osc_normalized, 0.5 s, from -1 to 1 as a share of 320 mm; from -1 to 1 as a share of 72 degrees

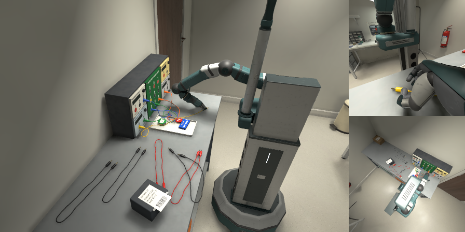R 114 436 26, 50 -51 -71, -71 -70 0, 11, tips 18 28 106, 17 65 108, 7 43 75. Base. Camera -1168 298 857, 78 22 -58, 27 -96 0

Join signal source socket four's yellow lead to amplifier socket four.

[0.015, -0.010, -0.089, 0.000, 0.000, -0.007, 0.85, 0.000, 0.016, 0.000, 0.004, -0.017, 0.000, 0.000, 0.000, 0.000, 0.000, 0.000, 0.000]
